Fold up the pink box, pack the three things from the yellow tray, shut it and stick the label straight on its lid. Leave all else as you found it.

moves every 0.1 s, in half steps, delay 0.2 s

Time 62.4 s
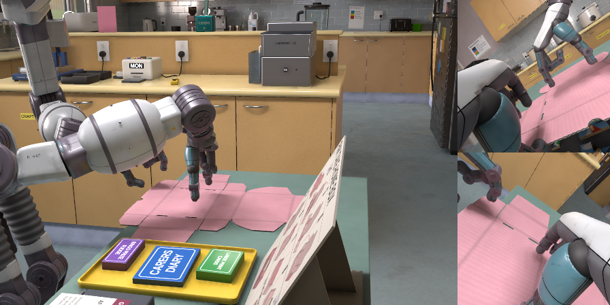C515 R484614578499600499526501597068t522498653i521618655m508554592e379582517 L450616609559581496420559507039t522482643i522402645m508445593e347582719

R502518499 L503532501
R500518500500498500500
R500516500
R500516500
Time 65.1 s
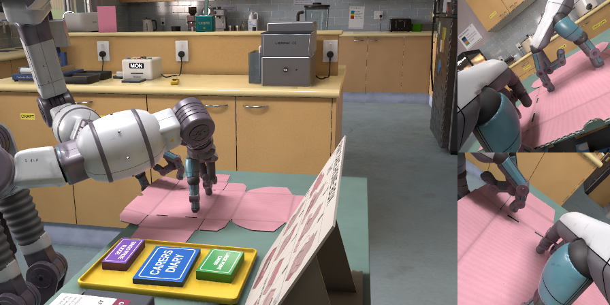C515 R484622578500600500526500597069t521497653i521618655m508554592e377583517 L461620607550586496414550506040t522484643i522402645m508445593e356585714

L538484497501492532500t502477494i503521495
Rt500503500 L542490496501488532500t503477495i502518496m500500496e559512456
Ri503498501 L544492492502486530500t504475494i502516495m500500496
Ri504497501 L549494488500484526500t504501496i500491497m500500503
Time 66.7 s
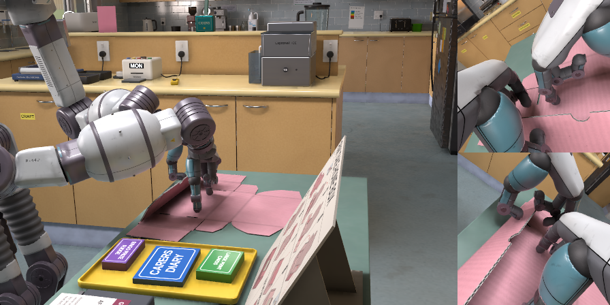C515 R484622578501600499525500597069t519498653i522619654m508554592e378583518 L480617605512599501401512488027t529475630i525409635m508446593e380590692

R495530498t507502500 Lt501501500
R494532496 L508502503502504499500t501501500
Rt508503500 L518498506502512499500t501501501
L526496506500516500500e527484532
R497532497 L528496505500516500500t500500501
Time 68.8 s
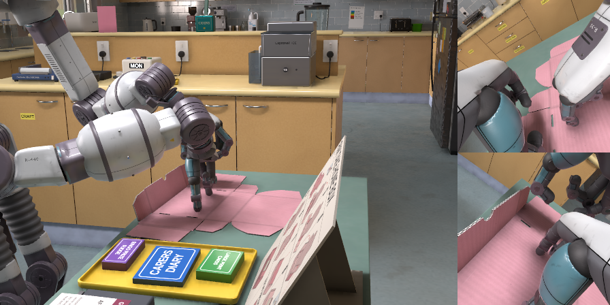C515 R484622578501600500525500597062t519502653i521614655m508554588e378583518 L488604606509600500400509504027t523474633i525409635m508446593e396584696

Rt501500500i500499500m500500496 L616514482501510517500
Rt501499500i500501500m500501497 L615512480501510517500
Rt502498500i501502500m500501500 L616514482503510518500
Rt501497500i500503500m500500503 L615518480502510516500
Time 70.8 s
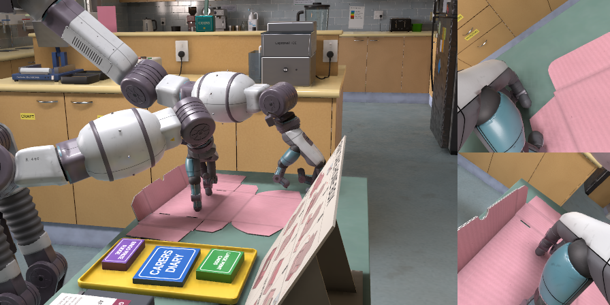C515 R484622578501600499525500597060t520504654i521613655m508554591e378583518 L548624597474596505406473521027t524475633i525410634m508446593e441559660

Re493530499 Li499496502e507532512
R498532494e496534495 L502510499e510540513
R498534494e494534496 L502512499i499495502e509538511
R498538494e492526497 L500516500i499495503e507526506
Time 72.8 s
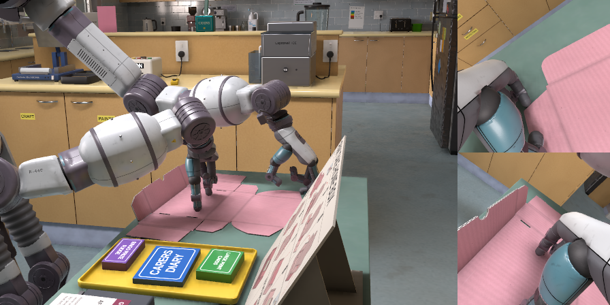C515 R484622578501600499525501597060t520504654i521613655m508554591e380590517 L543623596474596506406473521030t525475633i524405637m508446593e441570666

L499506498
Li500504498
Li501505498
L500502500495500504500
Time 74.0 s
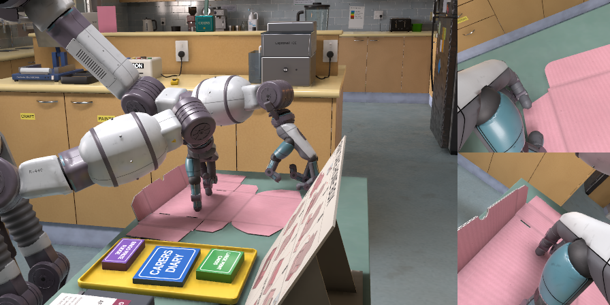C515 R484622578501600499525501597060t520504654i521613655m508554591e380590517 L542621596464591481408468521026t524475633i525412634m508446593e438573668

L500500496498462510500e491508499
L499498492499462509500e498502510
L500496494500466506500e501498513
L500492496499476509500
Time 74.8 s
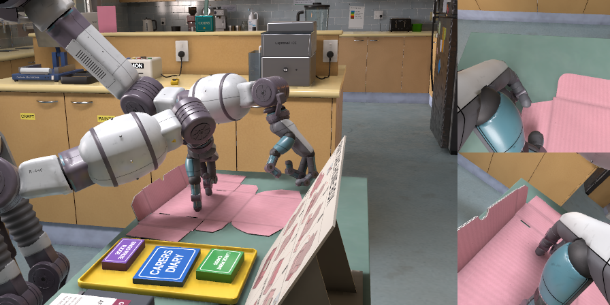C515 R484622578501600499525501597060t520504654i521613655m508554591e380590517 L541617594466585459411457484028t524475633i525409635m508446593e438573671

L491454504505508507500
L485446506509516505500
L480444508512522504500
L480454510513524501500
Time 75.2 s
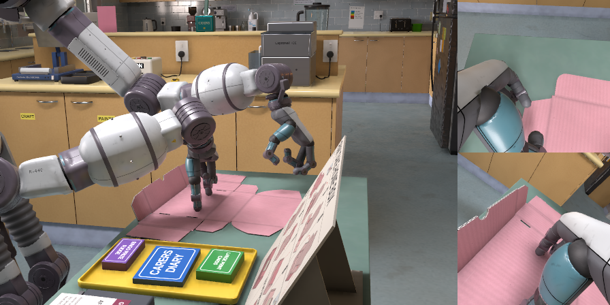C515 R484622578501600499525501597060t520504654i521613655m508554591e380590517 L539607595460582460414451485028t524475633i525409635m508446593e441570671

L482468510511522500500
L484474509510520498500
L482474508507520497500
L482476508507520497500
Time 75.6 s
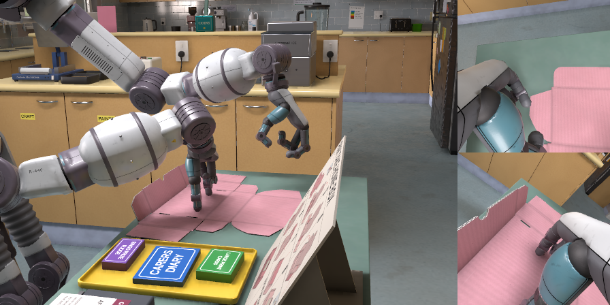C515 R484622578501600499525501597060t520504654i521613655m508554591e380590517 L534596597455585473413452494028t524475633i525409635m508446593e444566674

L482480508509518496500e507488523
L482482508509518496500
L482482510507518497500
L491490504
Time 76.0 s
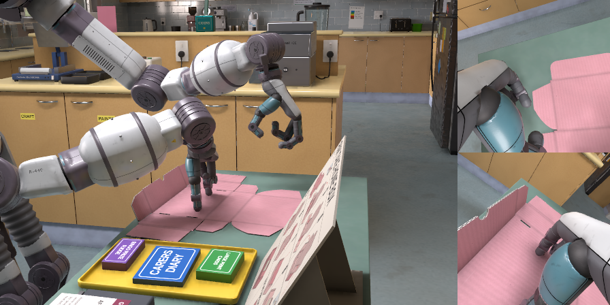C515 R484622578501600499525501597060t520504654i521613655m508554591e380590517 L529591600455588485411455503028t524475633i525409635m508446593e445564679

L500498500
hold
L504506498501500502500
L509508496502502499500
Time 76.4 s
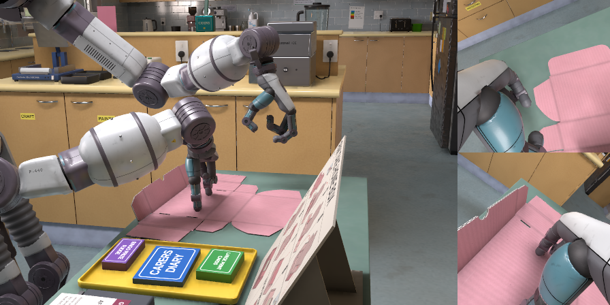C515 R484622578501600499525501597060t520504654i521613655m508554591e380590517 L526588601456590492410457509028t524475633i525409635m508446593e446563681

L534530488504508494500
L559556480507514486500
L572570474510516483500
L572570474509516481500
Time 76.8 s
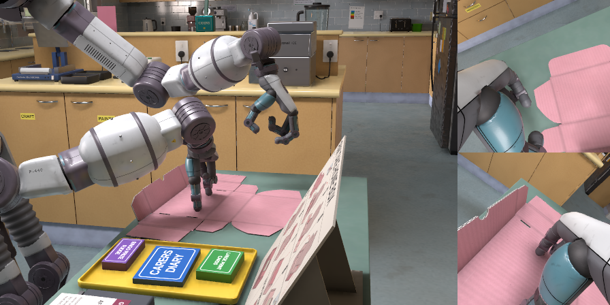C515 R484622578501600499525501597060t520504654i521613655m508554591e380590517 L529590601458590494410458511028t524475633i525409635m508446593e447562680

L561570479506514482500
L546574485505512485500
L529572492
L515566494500502496500
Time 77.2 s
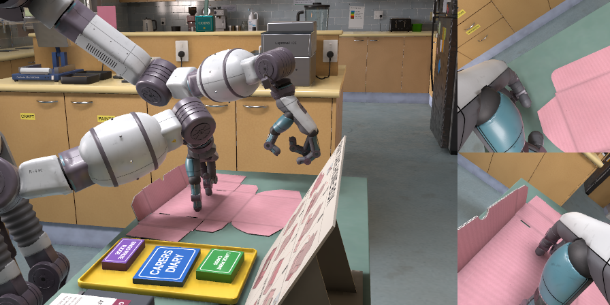C515 R484622578501600499525501597060t520504654i521613655m508554591e380590517 L543604596468595504407468519028t524475633i525409635m508446593e450560673

L506560498
L502554499501500497500
L502540499
L504528498
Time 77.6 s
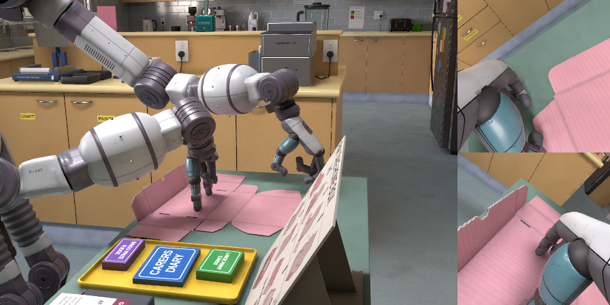C515 R484622578501600499525501597060t520504654i521613655m508554591e380590517 L547617595471596507407471522028t524475633i525409635m508446593e449562670

L504520498
L502520499
L504514498
hold
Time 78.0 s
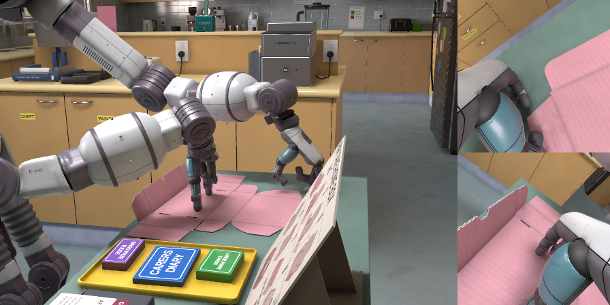C515 R484622578501600499525501597060t520504654i521613655m508554591e380590517 L546623595472596507407472522028t524475633i525409635m508446593e448563669

Li500498501
L502508499
hold
L496508500
L489508500
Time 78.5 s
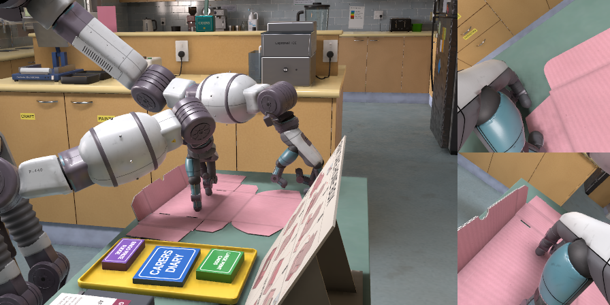C515 R484622578501600499525501597060t520504654i521613655m508554591e380590517 L547624595473596507406472522028t524475633i525410634m508446593e447564669

L485508500i500498501
L487506499
L493504499
L498504501
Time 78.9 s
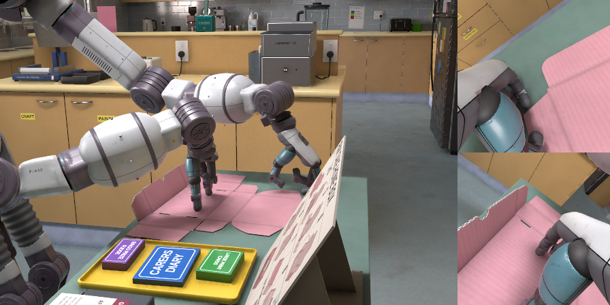C515 R484622578501600499525501597060t520504654i521613655m508554591e380590517 L544624595473596507406473522028t524475633i525408635m508446593e446565670

Li500501500
Li500502500
Li500503500
hold
L502504499499500503500i500504500
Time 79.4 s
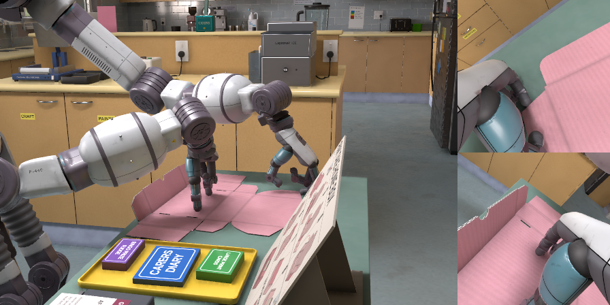C515 R484622578501600499525501597060t520504654i521613655m508554591e380590517 L543623595473596507406472522030t525475633i524406636m508446593e445566671

L503500501495498504500i500504499e504496509
L501496502490496506500i500505499
L502496504480494510500
L502502506475492513500i501505499
L502504506471490514500i501506498
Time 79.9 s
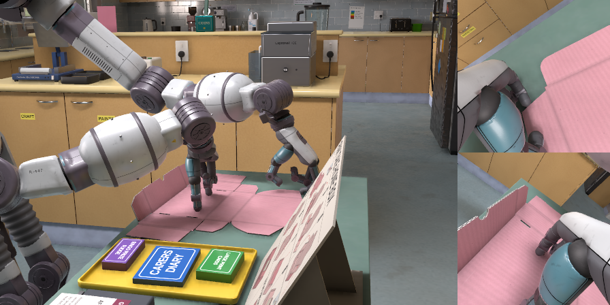C515 R484622578501600499525501597060t520504654i521613655m508554591e380590517 L543623595472596504407471521029t525475633i524406636m508446593e446565672

L502504504470488512500
L498504501477480512500i501507498
L497504497486472512500
L495500493492466512500
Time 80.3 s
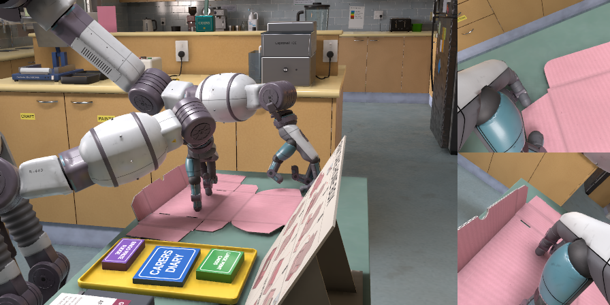C515 R484622578501600499525501597060t520504654i521613655m508554591e380590517 L543622596464592484408468521029t525475633i524407636m508446593e443567674

L494500492498464510500i501507498
L494498492501462508500
L492496492501464508500i501509498
L493490494500474511500
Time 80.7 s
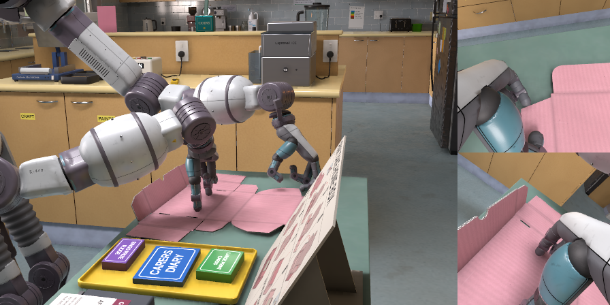C515 R484622578501600499525501597060t520503654i522613655m508554591e380590517 L543621594463587466408462502029t525475633i524406635m508446593e440570673

L494484496499486513500i501510498
L494478496499494513500
L490472498499498513500i501511498
L487462499500502511500
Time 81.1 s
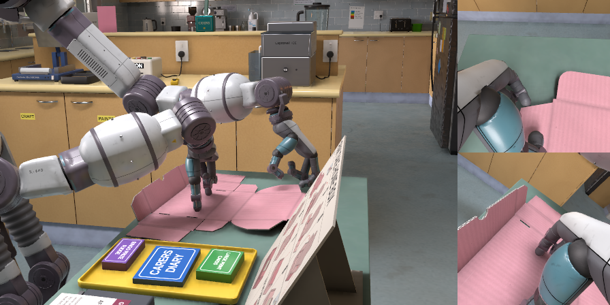C515 R484622578500600499525500597060t520503654i522613655m508554591e380590517 L543617594465584459412456484029t524475633i525406635m508446593e440571671

L481454501503506507500i501511498
L476448504509516507500
L472448505513524505500i500508499
L474456506512524504500
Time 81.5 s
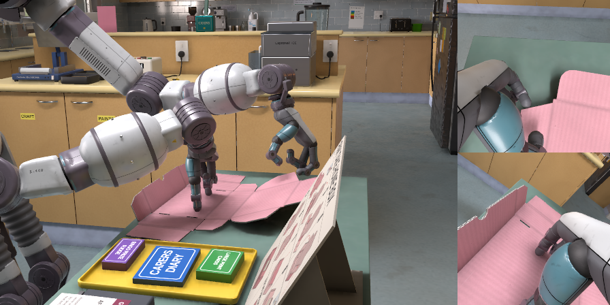C515 R484622578500600499525500597060t520503654i522613655m508554591e380590517 L541608594460583460414451485028t524475633i525409634m508446593e442569671

L478466509511522500500i499498501e513482521
L482468510508520499500i499493502
L484472509508518499500i499492501
L483478507508518499500i499495501
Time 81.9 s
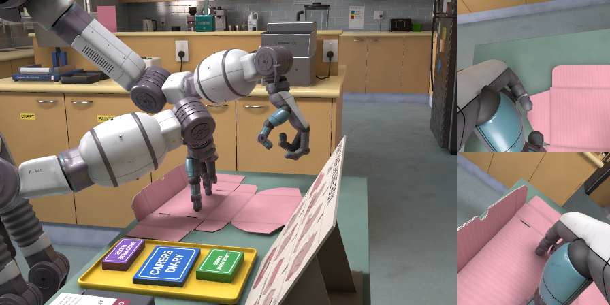C515 R484622578501600499525501597060t520503654i521613655m508554591e380590517 L534598597454585474413452494024t524475633i526416634m508446593e446565675

L482480508507520497500
L480480508507520497500
L482482510507516497500
L492490506506510498500
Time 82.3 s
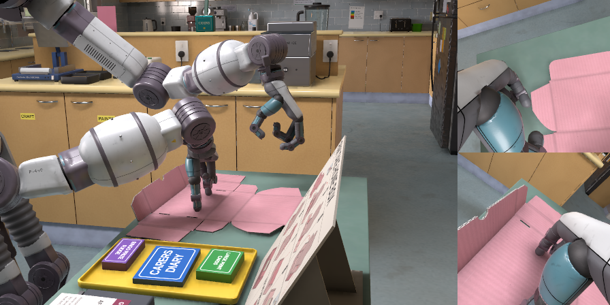C515 R484622578501600499525501597060t520503654i522613655m508554591e380590517 L531592599454587484411454503028t524475633i525409635m508446593e447563678

hold
hold
hold
hold
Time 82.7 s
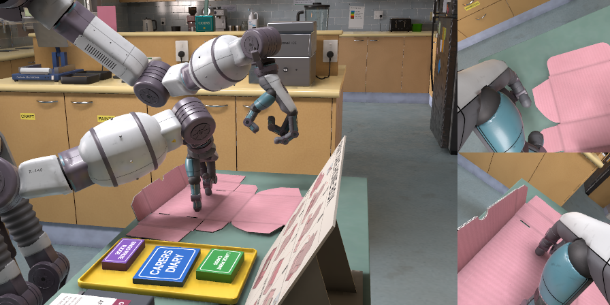C515 R484622578501600499525501597060t520503654i522613655m508554591e380590517 L527588601456589493411456509028t524475633i524409635m508446593e447562681

L504506498
L504510498
hold
L504508498
hold
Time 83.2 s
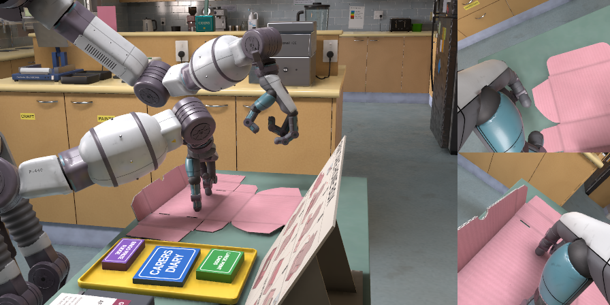C515 R484622578501600499525501597060t520503654i522613655m508554591e380590517 L527589601455589493411456509028t524475633i524409635m508446593e447562681

hold
L538534486505508491500
L571566477508516482500
L582580472509520479500
L577582476508518477500
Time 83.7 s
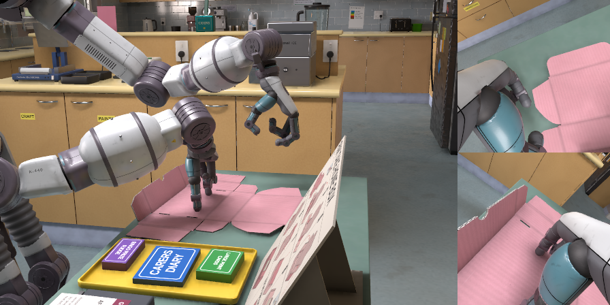C515 R484622578501600499525500597060t520503654i521613655m508554591e380590517 L530591600457590495410458511028t524475633i524409635m508446593e448561680

L556580483506512482500
L534578492504506488500
L516574496
L506570498
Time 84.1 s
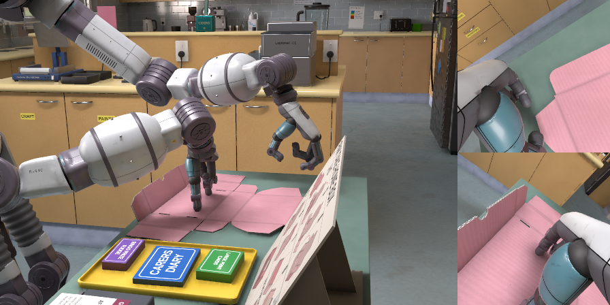C515 R484622578501600499525500597060t520503654i522613655m508554591e380590517 L545608596469595505407469520028t524475633i524409635m508446593e450560672

L504554498e494510500
L504534500e497504503
L504522500
L502522499
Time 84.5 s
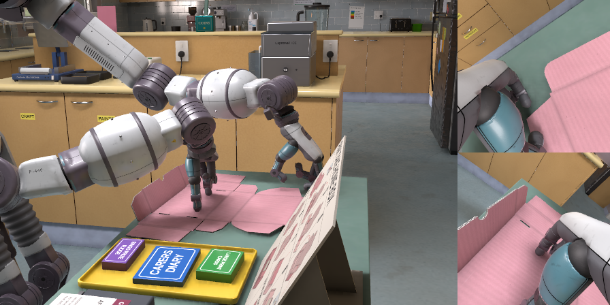C515 R484622578501600499525501597060t520503654i522613655m508554591e380590517 L546621595472596506406471521028t524475633i524409635m508446593e448563670

L502518499
hold
hold
L497508499
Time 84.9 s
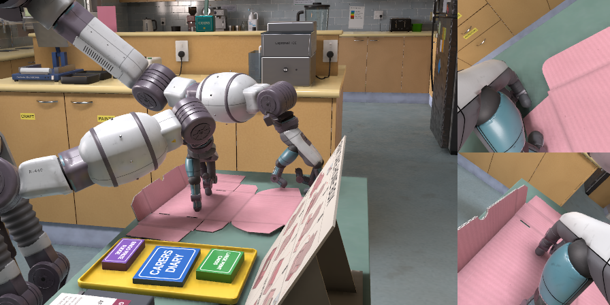C515 R484622578501600499525500597060t520503654i522613655m508554591e380590517 L547624595473596506406472521028t524475633i525409635m508446593e448563670

L493508499i500499501
L491506499
L491506499i500499501
L491506499
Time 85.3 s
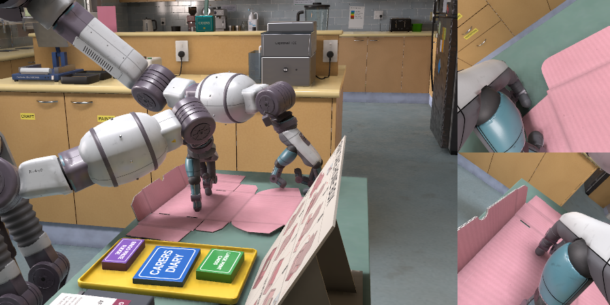C515 R484622578501600499525501597060t520503654i521613655m508554591e380590517 L546624595473596505406473521028t524475633i525409635m508446593e447564671

L491506499
L496504500
L499502498
hold
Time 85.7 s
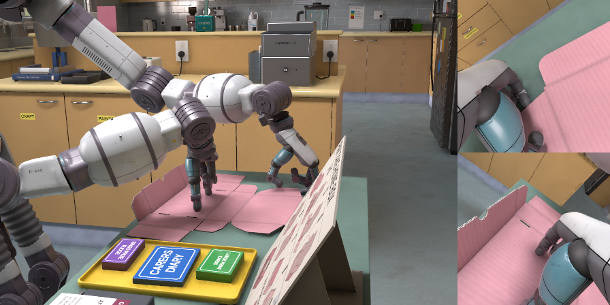C515 R484622578501600499525501597060t520503654i521613655m508554591e380590517 L544624595473596505406473521028t524475633i525408635m508446593e446565672

Li500502499
L502504499
hold
Li500503499
